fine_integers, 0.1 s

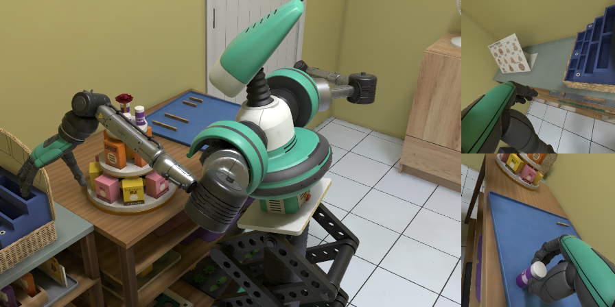R 265 -539 821, 12 12 -98, 70 69 17, 20, tips 16 30 123, 23 66 125, 6 65 124, -10 40 63, -21 39 57. L 359 490 1088, -1 0 -100, -81 -59 1, 96, tips 15 12 123, 21 -106 124, 4 -106 125, -13 -107 122, -28 -104 102. Base. Camera -412 1175 1753, 38 -77 -52, -89 -45 2
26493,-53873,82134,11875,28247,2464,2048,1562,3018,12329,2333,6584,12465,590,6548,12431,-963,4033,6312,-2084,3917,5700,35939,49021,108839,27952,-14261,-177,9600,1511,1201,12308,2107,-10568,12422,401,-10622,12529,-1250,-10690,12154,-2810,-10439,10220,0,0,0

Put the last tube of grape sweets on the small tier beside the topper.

26494,-53873,82326,11877,28244,2468,548,1770,5242,11575,2205,5514,12149,561,5514,12015,-967,4038,6107,-1994,3917,5427,35952,49045,108826,27951,-14260,-177,9600,1511,1201,12308,2107,-10567,12423,401,-10621,12529,-1250,-10689,12154,-2811,-10439,10221,-1,1,0
